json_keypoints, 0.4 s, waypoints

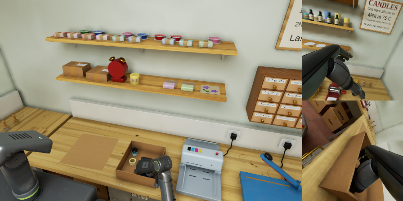R 536 -212 21, 44 0 -90, 0 100 0, 68, tips 18 -3 148, 18 114 149, 7 52 89, -12 48 79, -26 47 71. L 419 644 567, 63 42 -65, 34 -91 -25, 114, tips 18 13 147, 25 -124 148, 5 -124 149, -15 -125 145, -33 -123 122. Camera -191 -450 962, 84 24 -50, 27 -96 0
{"right": {"points": [484.0, -212.1, 129.0, 536.4, -256.3, 21.1, 536.2, -167.9, 20.9], "thumb": [17.8, -3.2, 148.1], "index": [18.1, 114.2, 149.2], "middle": [7.5, 51.8, 88.6], "ring": [-11.7, 48.0, 78.9], "little": [-25.5, 46.9, 71.2]}, "left": {"points": [343.3, 593.6, 645.0, 442.5, 582.9, 550.5, 396.3, 704.5, 583.5], "thumb": [17.9, 12.6, 147.0], "index": [25.1, -124.1, 148.4], "middle": [4.7, -124.5, 149.1], "ring": [-14.9, -125.3, 144.7], "little": [-33.4, -123.0, 122.4]}}

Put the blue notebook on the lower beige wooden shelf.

{"right": {"points": [484.4, -212.0, 128.2, 537.0, -251.5, 20.3, 536.7, -172.7, 20.1], "thumb": [17.8, 3.9, 148.1], "index": [17.9, 106.5, 149.1], "middle": [7.5, 51.8, 88.7], "ring": [-11.7, 48.0, 79.0], "little": [-25.2, 46.9, 71.3]}, "left": {"points": [343.3, 593.5, 644.9, 442.6, 582.9, 550.5, 396.4, 704.4, 583.5]}}
